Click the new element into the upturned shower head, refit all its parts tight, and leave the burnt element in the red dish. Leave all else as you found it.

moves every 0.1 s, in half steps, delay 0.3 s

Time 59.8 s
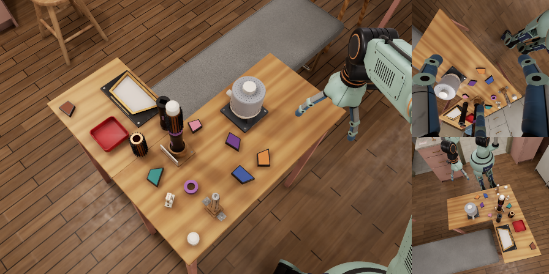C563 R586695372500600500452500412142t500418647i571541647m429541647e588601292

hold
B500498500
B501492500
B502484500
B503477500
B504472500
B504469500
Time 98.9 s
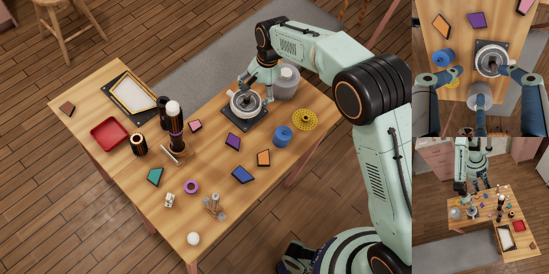C563 R542729414500600499472501596072t500456646i538522646m462522646e574628343

R499514502
hold
hold
hold
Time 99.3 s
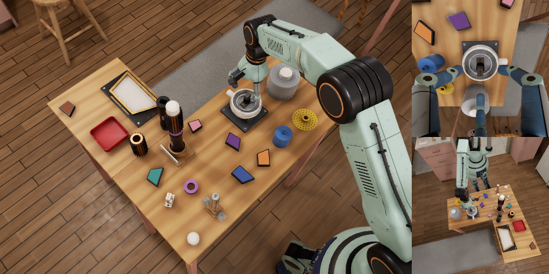C563 R539733417500600500476500597072t500456646i538522646m462522646e571633346

R503508500t500506500i495497500m505497500
R504518501t500512500i490494500m510494500
R503526502t500512500i490494500m510494500
R502528501t500512500i490494500m510494500
R500526500t500502500i498499500m501499500
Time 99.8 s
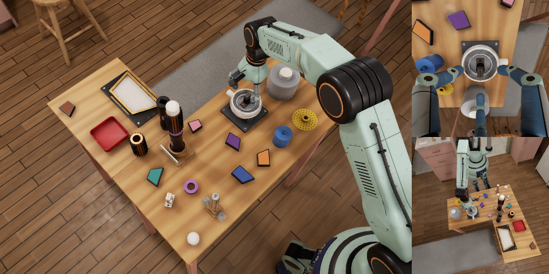C563 R540736417500600500476500597058t500464647i532519647m468519646e571634347

R500522500t500505498i494497498m506496498
R500516500t500504500i496498500m504498500
R500508500m503498500
Ri498499501m502499501
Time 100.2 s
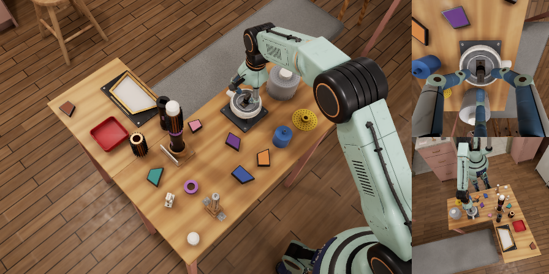C563 R540741417500600500476500597042t500472646i525515646m475515646e571636348

Rt500503499i496497499m504497499
Rt500508497i489494496m511493496
R500500500t500502499i497498499m502499499
Rt500502501i498499501m501499501
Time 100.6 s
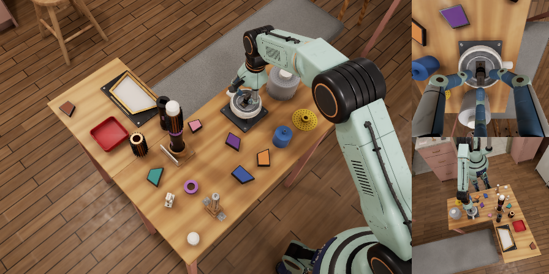C563 R540742417500600500476500597035t500475646i522513646m478513646e571637348

Rt500500502i500500502m500500502
Rt500502502m501500502
Rt500504501i497498501m503499501
Rt500505500i497498500m504498500
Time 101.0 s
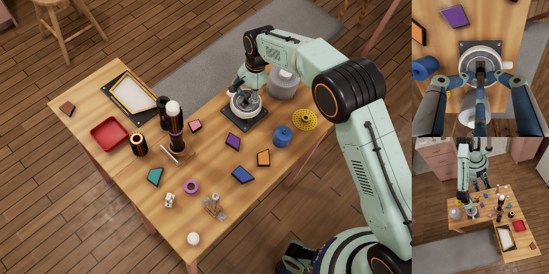C563 R540742417500600500476500597026t500479646i518510646m482510646e571637348

Rt500506500i496498500m504497500
Rt500506500i495497500m504497500
Rt500501500i499500500m504498500
Rm505497500
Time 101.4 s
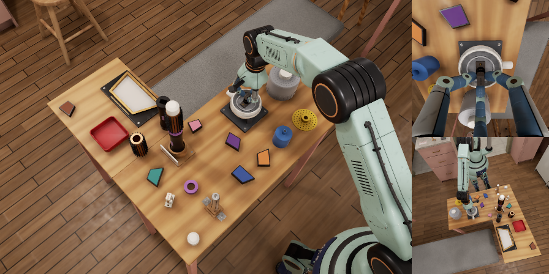C563 R540742417500600500476500597017t500484647i515509647m485508647e571637348

Rt500507496i492495495m507496496
Rt500513494i485491492m512493492
Rt500514494i485491492m512493492
R500498500t500512495
R500490500i487491493m512493493
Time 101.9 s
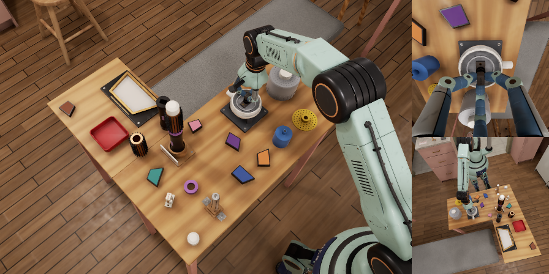C563 R540742417500600500476500597012t500487647i513508646m488507646e571637348

R498480499
R497460498500498500500t500513494i485489491m514492492
R494452488
R483454464500494500500
R468466437500490500500
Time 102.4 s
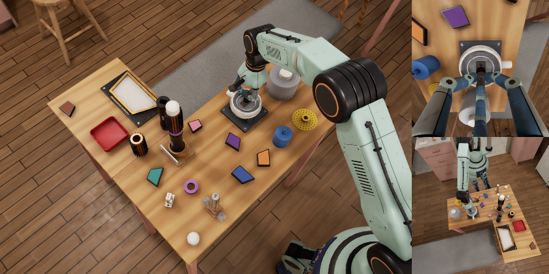C563 R540737417500600500475500597012t500487647i513508646m489507646e571635347

R455488414500486500500t500513493i484488490m514491491
R450512401500480500500
R448530397498476499500
R449542400497474500500t500515492i483487488m516490489
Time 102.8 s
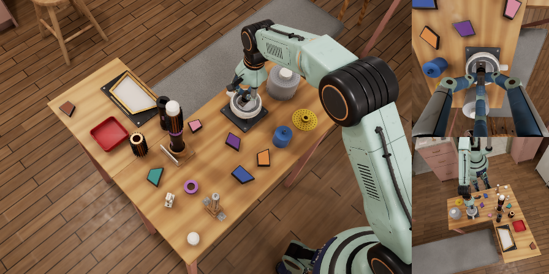C563 R535730407500600500470499595011t500487647i513508646m489507646e569625338

R449552402499476502500i482486488m517490489
R453558408500480500500
R462564422500484500500
R471566437497490500500
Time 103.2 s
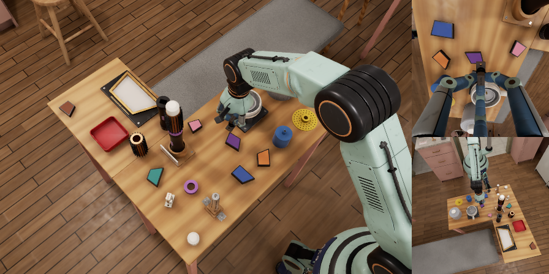C563 R522739382500600500452500588011t500487647i513508646m489506646e563622329

R484556462497494500500
R492542484
R498528496
R500516500
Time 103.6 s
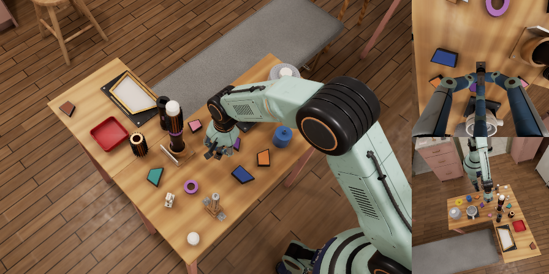C563 R516752368500600500444501583011t500487647i513508646m489506646e556626327

hold
R500502500
hold
hold
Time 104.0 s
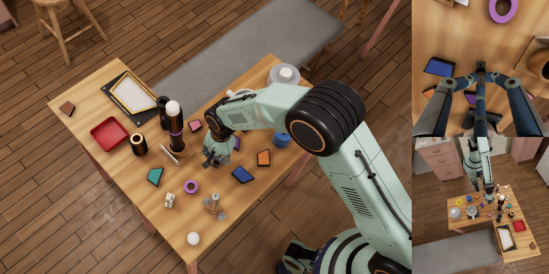C563 R515757368500600499444500583011t500487647i513508646m489506646e554628328

R500502500500498500500t500508496i491493495m509495495
R500502500500496500500t500501500i499500500m501500500
R500500500500496500500t500498500i502501500m498501500
R500498500500496500500t500496500i504502500m497502500
R500490500t500489499i509504499m491505499
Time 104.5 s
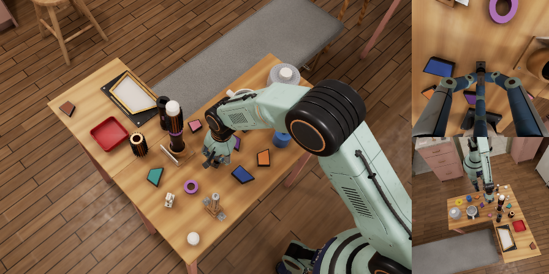C563 R515757368499600499442500582013t500486647i513509647m488507646e554628328

R498476499t500483499i515507499m486508500
R487454487t500487499i510505500m489506500
R469438471500498500500t500494500i505502501m493504501
R445442450500494500500
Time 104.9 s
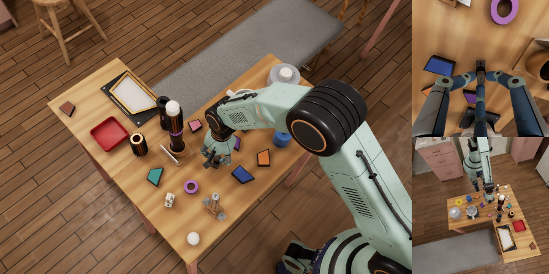C563 R515754367499600499441500581031t500476647i521513646m481511646e555627327

R426456432500490500500
R416472425501486498500
R416486422500484500500
R416498422500484500500
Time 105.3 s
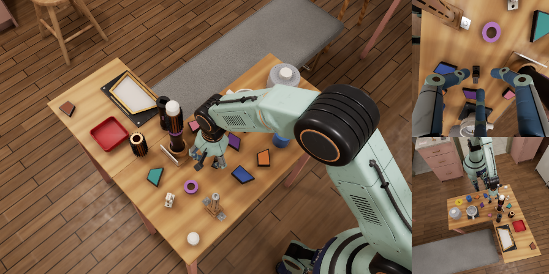C563 R504742357499600500438500578044t500470646i526515647m474515647e554621319

R418508424500486500500
R430522433498490499500
R448534450499494502500
R471536472499496502500
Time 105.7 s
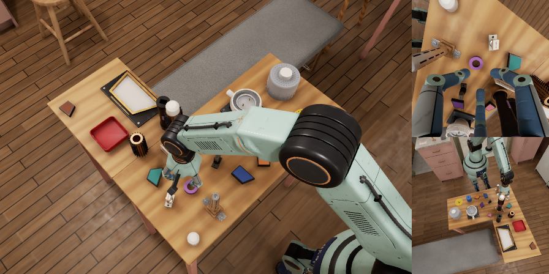C563 R484742338500600501429500570044t500470646i526515647m474515647e546624310

R490528490
R498514499
hold
hold
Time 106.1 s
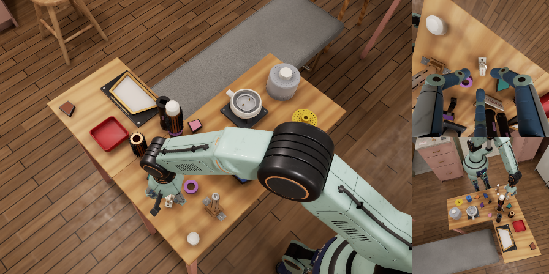C563 R479748333501600500427500568044t500470646i526515647m474515647e540630308

R499510502t500505500i496498500m504497500
R496518505500502500500
R495526504t500501500i498499500m501499500
R496528502t500504499i493496498m506497498
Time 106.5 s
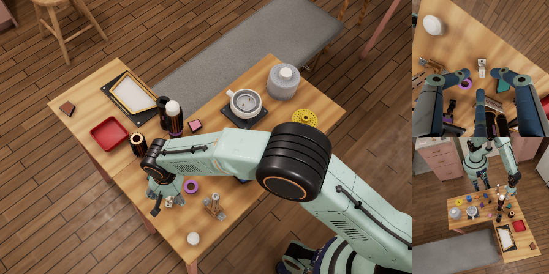C563 R479749333500600500427500568043t500471646i525514647m474515647e539631309

R499528502t500501500i498499500m502499500
R499522502t500507498i492495497m508496497
R500514500t500500501i502501501m499501501
R500508500
